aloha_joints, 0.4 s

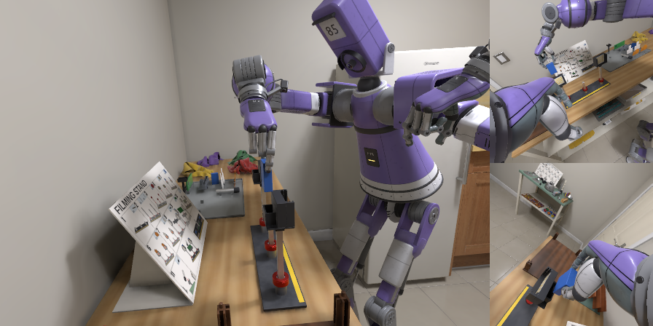R joints 121 1 -78 56 97 -67 -12, 574 153 1137, 1 1 -100, 38 92 1, 21, tips 15 21 124, 15 71 125, 6 45 63, -10 42 56. L joints 18 65 60 135 117 -105 19, 259 294 1163, -13 -22 -97, -86 50 0, 29, tips 15 -16 124, 15 -78 125, 7 -43 74, -10 -40 66. Torso joints 451. Base. Camera 858 626 1283, -43 -87 -25, -89 46 -6
[0.306, 1.142, 1.043, 2.355, 2.043, -1.827, 0.326, 0.31, 0.015, -0.016, 0.124, 0.015, -0.078, 0.125, 0.007, -0.043, 0.074, -0.010, -0.040, 0.066, 2.110, 0.011, -1.364, 0.983, 1.685, -1.171, -0.203, 0.22, 0.015, 0.021, 0.124, 0.015, 0.071, 0.125, 0.006, 0.045, 0.063, -0.010, 0.042, 0.056, 0.451, 0.000, 0.000, 0.000]

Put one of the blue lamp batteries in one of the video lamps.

[0.306, 1.142, 1.044, 2.356, 2.044, -1.827, 0.327, 0.31, 0.014, -0.015, 0.124, 0.015, -0.078, 0.125, 0.007, -0.043, 0.074, -0.010, -0.040, 0.065, 2.037, 0.033, -1.385, 1.039, 1.633, -1.113, -0.186, 0.07, 0.016, 0.035, 0.122, 0.016, 0.059, 0.123, 0.006, 0.045, 0.063, -0.010, 0.042, 0.056, 0.451, 0.000, 0.000, 0.000]
